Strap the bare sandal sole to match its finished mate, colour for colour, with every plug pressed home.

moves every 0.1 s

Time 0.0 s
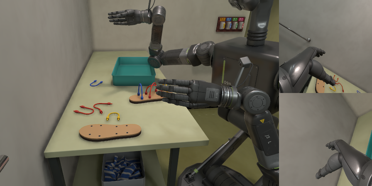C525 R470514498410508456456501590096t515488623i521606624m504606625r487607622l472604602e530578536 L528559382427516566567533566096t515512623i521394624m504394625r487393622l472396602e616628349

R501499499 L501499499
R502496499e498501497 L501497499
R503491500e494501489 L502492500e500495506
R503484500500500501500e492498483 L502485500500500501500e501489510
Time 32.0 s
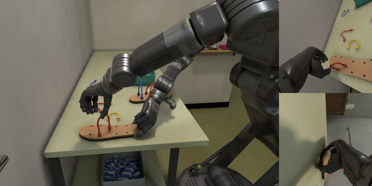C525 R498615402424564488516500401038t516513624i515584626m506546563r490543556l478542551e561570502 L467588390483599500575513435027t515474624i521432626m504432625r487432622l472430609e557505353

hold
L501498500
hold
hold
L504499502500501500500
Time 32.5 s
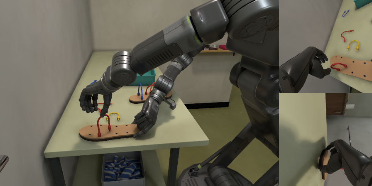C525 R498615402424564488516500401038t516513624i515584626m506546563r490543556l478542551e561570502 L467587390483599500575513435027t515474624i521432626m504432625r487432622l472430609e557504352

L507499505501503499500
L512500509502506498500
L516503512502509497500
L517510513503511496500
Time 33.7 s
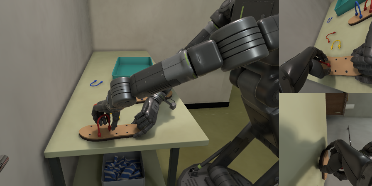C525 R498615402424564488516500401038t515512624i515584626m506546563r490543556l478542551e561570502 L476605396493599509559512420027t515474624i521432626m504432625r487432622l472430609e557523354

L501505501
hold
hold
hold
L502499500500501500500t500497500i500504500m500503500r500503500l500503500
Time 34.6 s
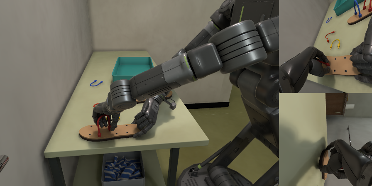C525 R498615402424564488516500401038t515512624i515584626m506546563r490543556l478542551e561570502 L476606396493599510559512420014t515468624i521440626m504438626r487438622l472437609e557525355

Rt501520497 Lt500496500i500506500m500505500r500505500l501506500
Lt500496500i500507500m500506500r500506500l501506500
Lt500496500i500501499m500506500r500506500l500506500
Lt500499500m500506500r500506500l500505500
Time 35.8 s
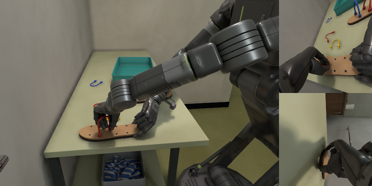C525 R498615402424564487517500401038t515513624i515584626m506546563r490543556l478542551e561570502 L476606396493599510559512420003t515464625i522448626m504444626r487452622l472449610e557525355

L502497502500499500500t500492498i499507498m501504499
L503496504500498500500
L506495507500496501500t501491498
L509495511500495501500t501490497m500504498
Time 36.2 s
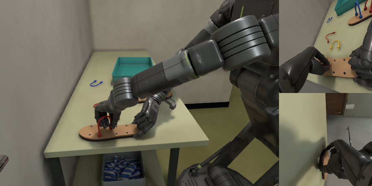C525 R498615402424564487516500401038t515513624i515584626m506546563r490543556l478542551e561570502 L477605398492599509561512422002t515464625i521450626m504445626r487453622l472451609e558523354

L511496514501494500500i499506498
L510497515501494500500
L509498514501494500500
L507498511
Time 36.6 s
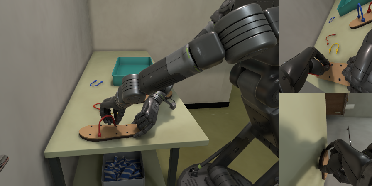C525 R498615402424564488516500401038t515513624i515584626m506546563r490543556l478542551e561570502 L480605403491599510567513427000t514463625i521451625m504446626r487453622l472451609e558518352

L506499507500497500500
L504499503
hold
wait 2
L500499500
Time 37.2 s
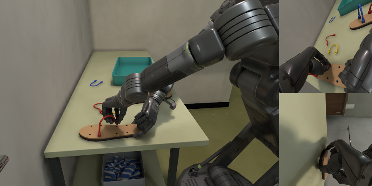C525 R498615402424564488516500401038t515513624i515584626m506546563r490543556l478542551e561570502 L481605404491599509568513428000t514463624i521451625m504446626r487453622l472451609e557516352

L500500499
L499501498
L499502497
L499502498
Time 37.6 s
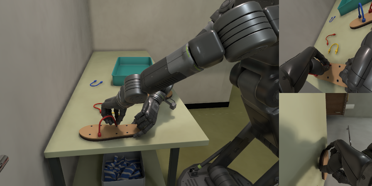C525 R498615402424564488516500401038t515513624i515584626m506546563r490543556l478542551e561570502 L481605404491599509568513428000t514463624i521451625m504446626r487453622l472451609e557517352

L500502499
L501502501
L501502501
hold
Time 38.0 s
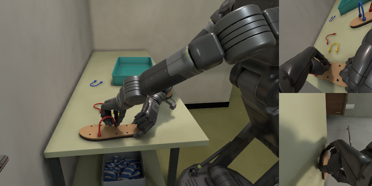C525 R498615402424564488516500401038t515513624i515584626m506546563r490543556l478542551e561570502 L480607403491599509568513428000t514463624i521451625m504446625r487453622l472451609e557518352

hold
hold
L502499502499500501500
L502499503497500501500
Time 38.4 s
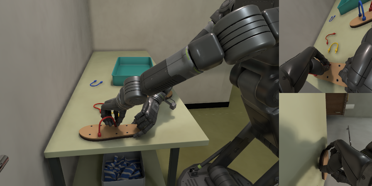C525 R498615402424564488516500401038t515513624i515584626m506546563r490543556l478542551e561570502 L480607403491599509568513428000t514463624i521451625m504446625r487453622l472451609e557518352

L503499506495500501500
L504499507493500502500
L504500508492500502500
L505500508492500502500
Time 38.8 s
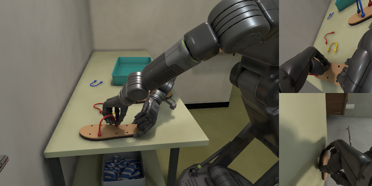C525 R498615402424564488516500401038t516512624i515584626m506546563r490543556l478542551e561570502 L481607405488599500568508427000t514463624i521451625m504446625r487453622l472451609e555513356

L505500508492500502500
L505500507492500502500
Re499499500 L504500506493500501500e495488518
L504500505495500501500e498494511
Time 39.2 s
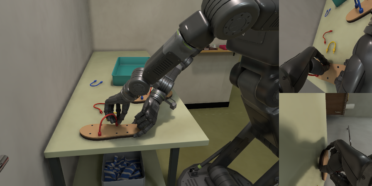C525 R499615402424564488516500401038t516512624i515584626m506546563r490543556l478542551e561570502 L482607407486599491568503427000t514462624i521452625m504445626r487453622l472451609e553506364

hold
L503499503
hold
hold
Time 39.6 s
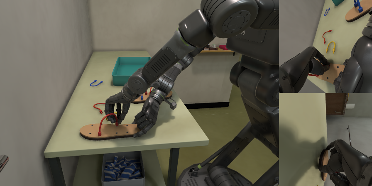C525 R499615402424564488516500401038t516512624i515584626m506546563r490543556l478542551e562570501 L482607407485598489568502427000t514462624i521452625m504445626r487453622l472451609e553505365

L501499504498500497500
L501500504495500495500e498504508
L501502504494500495500e498506508
L502505503496500496500e498509506
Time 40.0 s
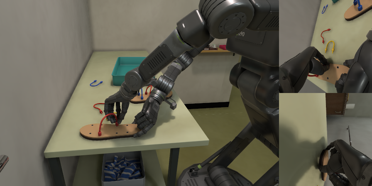C525 R499615402424564488516500401038t516512624i515584626m506546563r490543556l478542551e561571502 L482607408490598483568495427000t514462624i521452625m504445626r487453622l472451609e552506367

L503506502498500496500
L504509502
L505512501
L506513501500501498500
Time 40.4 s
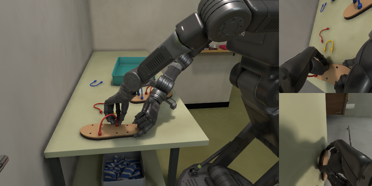C525 R499615403424564488516500401038t516512624i515584626m506546563r490543556l478542551e561571502 L482609408492598482568493427000t514463624i521453625m504445625r487453622l472451609e552508369

L507515501
L507517501
Rt498520497 L508518501
L508517500
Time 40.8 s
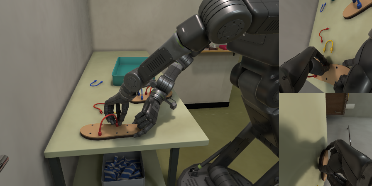C525 R499615403424564488516500401038t516512624i515584626m506546563r490543556l478542551e561571501 L482610408491598482568493427000t514464624i520453624m504446624r487453622l472451609e552510369

L506512499
L503507499500500498500
L501503499
L500500499500500500500
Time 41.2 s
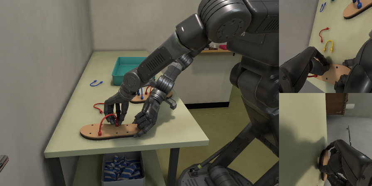C525 R499615402424564488516500401038t516512624i515584626m506546563r490543556l478542551e561571501 L482609408492598482568492427000t514463624i520453624m504446625r487453622l472451609e552509369

L500500499
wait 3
L501499500
L501499500500500500500
L501499500
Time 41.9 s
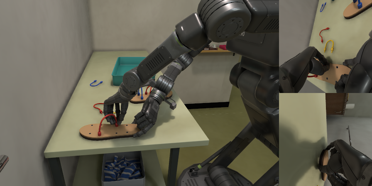C525 R498615402424564488516500401038t516512624i515584626m506546563r490543556l478542551e561571501 L481609408492598482568492427000t514463624i521453625m504446625r487453622l472451609e552508369

hold
hold
L501499500
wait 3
R501499500500500500500t499515499i501485499 L501500500i500502499
Rt500505500i501495500 L502501500t501496499i501496501m500499500r500495500l499495501
R501498500t500499500i500501500 Lt501505500i501487502m500493500r500491500l499487501
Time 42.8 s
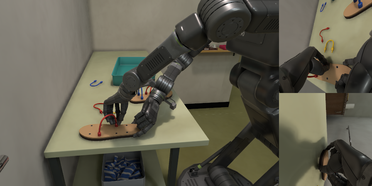C525 R498615402424564488516500401039t515511624i515584626m506546563r490543556l478542551e561571502 L481609407492598482568492427000t514463624i521453624m504445625r487452622l472450609e552508369

R502497500t500499500 L502501501t501511500i501480501m500490500r499482500l500482500
R505495500t500499500i500502500 Lt501512500i500483500m500492500r500487500
R510493502t500499500i500502500 L500498500m500492500l500491500
R521490504t500494500i500506500m500499502r500499501l500499501 L501495500t500503500m500495500r501495500l501496500
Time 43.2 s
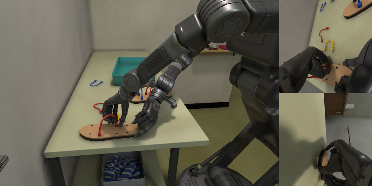C525 R500614402424564488516500401043t516509624i515587626m506546563r490543556l478542551e562571502 L481610408492598482568492427025t515474624i521433626m504435625r487435622l472432609e552509369

R532487506t500489500i500510500m500498506r500497503 L501491500r500496500
R543483506i500506500m500498507r500498506l500499504 L502485500
R549480507t500495500m500499507l501499504 L501480500t500499500
R548476507m500500505r500500503l501499506 L501474500
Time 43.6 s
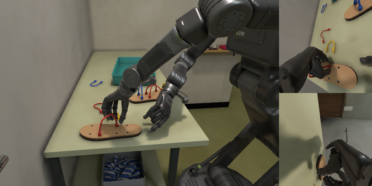C525 R514608405424564488516500401056t516498625i515595626m506543570r490540561l478540554e569575508 L481605408492598482568492427028t515475624i521432626m504432625r487432622l473430609e552505368

R543471506m500500504r500500502 L501469500
R534465505r500500502l500499504 L501464500
R527461504r500500502l500500502 L501463500
R520460503r500500502 L501466500
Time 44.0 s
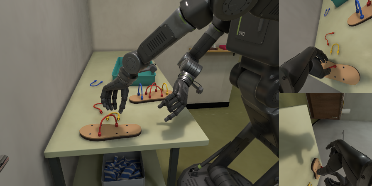C525 R528596407424564488516500401056t515498625i515595626m506543574r490540564l478539559e573577511 L481593408492598482568492427027t515474624i521432626m504432625r487431622l473430609e553495367

R515463502r500500502 L501471500
R510472501 L501479500
R506481500 L501486500
R503491500 L501493500501500500500
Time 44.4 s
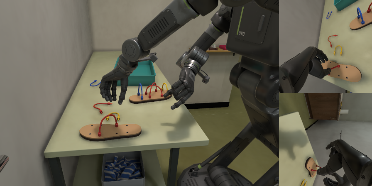C525 R532585408424564488516500401056t515498625i515595626m506543574r490540566l478539560e570576510 L481584407492598482568492427027t515474624i521432626m504432625r487431622l473430609e555488366

R502495500
hold
R501499500
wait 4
R501500499
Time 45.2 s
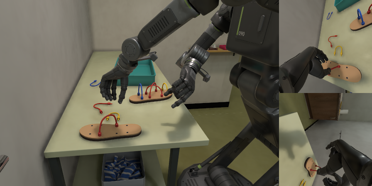C525 R532584408424564488516500401056t515498625i515595626m506543574r490540566l478539560e570576510 L481584407492598483568493427027t515474624i521432626m504432625r487431622l473430609e555488365

hold
hold
hold
B500500499
B500500491
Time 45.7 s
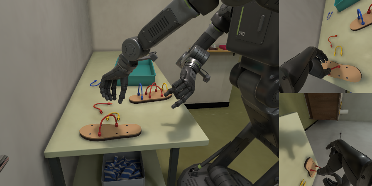C525 R532584408424564488516500401056t515498625i515595626m506543574r490540566l478539560e570576510 L481584408492598483568493427027t515474624i521432626m504432625r487431622l473430609e555488365

B501500475
B502500456
B503500442
R500499501 B503500433
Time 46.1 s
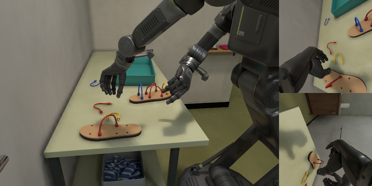C525 R529584418424564496505500400056t515498625i515595626m506543574r490540566l478539560e577576515 L478584423490598484559493420027t515474624i521432626m504432625r487431622l473430609e547489373

B504500430
B503501432
B503501441
B502500454
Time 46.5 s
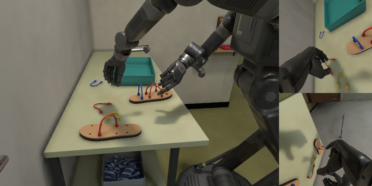C525 R525584434424564509488500401056t515498625i515595626m506543574r490540566l478539560e591576522 L476584448487598485545493411027t515474624i521432626m504432625r487431622l473430609e534488389

L501498499500500500500 B502500470
hold
hold
hold
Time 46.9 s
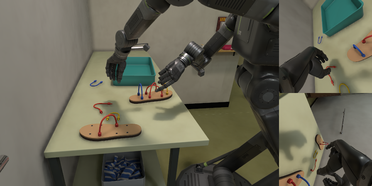C525 R525584441425564514481500402056t515498625i515595626m506543574r490540566l478539560e595576524 L477584459486598486538492408027t515474624i521432626m504432625r487431622l473430609e531489394

hold
hold
hold
L501499500
L504500502501501499500
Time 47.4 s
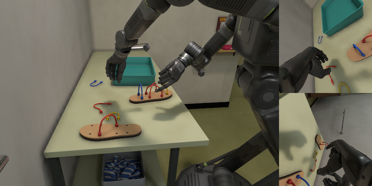C525 R525584441425564514481500402056t515498625i515595626m506543574r490540566l478539560e595576524 L477584459486598486538492408027t515474624i521432626m504432625r487431622l473430609e531489394

L509503506503502498500
L517507513506503496500
L525510519509504495500
L532511525512505494500
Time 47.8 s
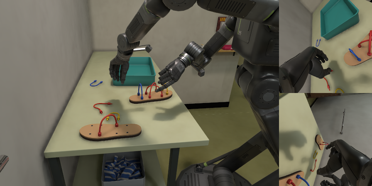C525 R525584441425564514481500402056t515498625i515595626m506543574r490540566l478539560e595576524 L482586463490599493535497406027t515474624i521432626m504432625r487431622l473430609e530492392

L538510530515506492500
L542506534518506492500e495529486
L544500536521506492500e496533483
L543493536523504492500
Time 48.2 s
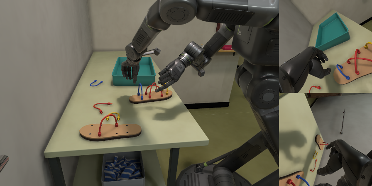C525 R525584441425564514481500402056t515498625i515595626m506543574r490540566l478539560e595576524 L497589477500599516528515405027t515474624i521432626m504432625r487431622l473430609e529502387

L540485534525502493500
L533476530527499494500
L526468523527496496500
L516463514527493497500
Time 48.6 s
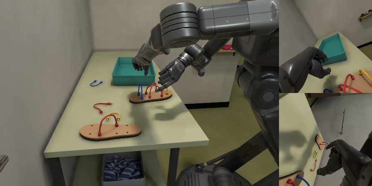C525 R525584441425564514481500402056t515498625i515595626m506543574r490540566l478539560e595576524 L509583489507590543529540413027t515474624i521432626m504432625r487431622l473430609e529518377

L506460504525490499500e514548467
L496461493523486501500e519551465
L487463481519483502500e523547465
L480468470515481502500e526544465
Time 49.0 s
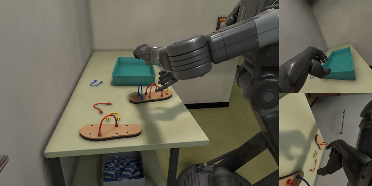C525 R525584441425564514481500402056t515498625i515595626m506543574r490540566l478539560e595576524 L510567491499572569540564434027t515474624i521432626m504432625r487431622l473430609e536535364

L476472461511480503500e529540465
L475479453506480503500e531536466
L477484447502480504500e533531467
L479489444499481503500e533525468
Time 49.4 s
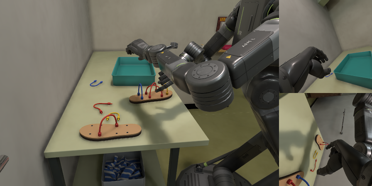C525 R525584441425564514481500402056t515498625i515595626m506543574r490540566l478539560e595576524 L499557472475562574553573457027t515474624i521432626m504432625r487431622l473430609e547548352

L483493444497483503500e532520470
L487495446495485503500e530515473
L491497449493488503500e528512476
L494498455492490503500e525508479
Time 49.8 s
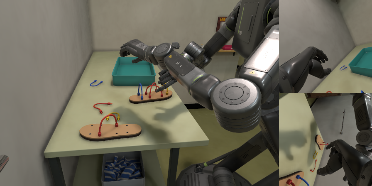C525 R525584441425564514481500402056t515498625i515595626m506543574r490540566l478539560e595576524 L493555451458565563559573464027t515474624i521432626m504432625r487431622l473430609e559554341

L497500461492492502500e521505482
L499499468492493502500e518503485
L500500474494495501500e515502488
L501499482495496501500e510501492
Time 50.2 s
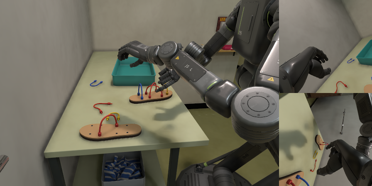C525 R525584441425564515481500402056t515498625i515595626m506543574r490540566l478539560e595576524 L492555437451570552560570463027t515474624i521432626m504432625r487431622l473430609e566556335

L501500489e506501495
Le503500498
hold
hold
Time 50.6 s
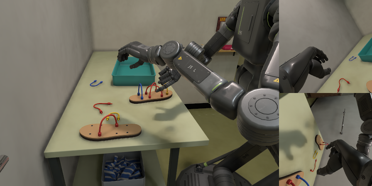C525 R525584441425564515481500402056t515498625i515595626m506543574r490540566l478539560e595576524 L492555434450571550561570462027t515474624i521432626m504432625r487431622l473430609e568556333

hold
L501499501
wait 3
L500499502
hold
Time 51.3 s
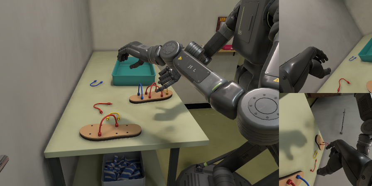C525 R525584441425564515481500402056t515498625i515595626m506543574r490540566l478539560e595576524 L492555434450571550561570462027t515474624i521432626m504432625r487431622l473430609e568556333

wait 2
Lt500501500i500499500
Lt499507501i499491501m500506496r500503498
Lt499520502i497478502m501520481r501517488l502510497
Lt500527501i495470499m502524464r502527470l506527482
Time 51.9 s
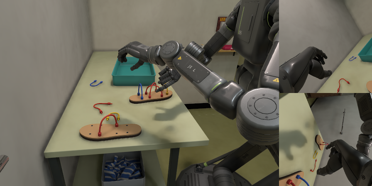C525 R525584441425564515481500402056t515498625i515595626m506543574r490540566l478539560e595576524 L492555434450571550561570462041t514488626i519415628m505448611r488444613l475437607e568556334

Lt501527498i495474496m501514462r502523453l506530464
Lt501519496i497484496m501503472r501509460l502517460
Lt500511497i499493498m501500486r501501481l500503472
Lr500498495l500500489
